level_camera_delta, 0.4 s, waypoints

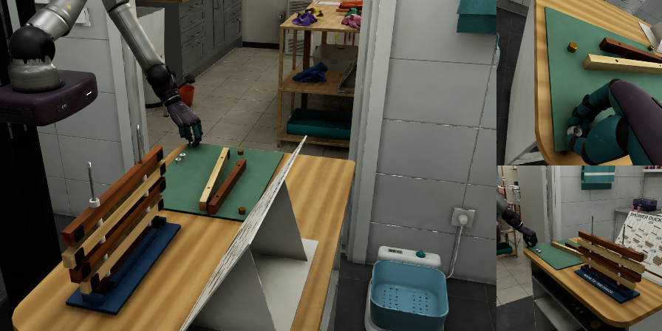R -181 665 1545, 8 99 7, 69 0 -73, 9, tips 15 34 124, 23 57 125, 6 59 125, -10 41 59, -21 41 53. Base. Camera 689, 0 44 90, 100 0 0

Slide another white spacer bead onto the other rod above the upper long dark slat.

R500455497500500500491t501512496i499494498m500494498r500501498l500501498 B500500500
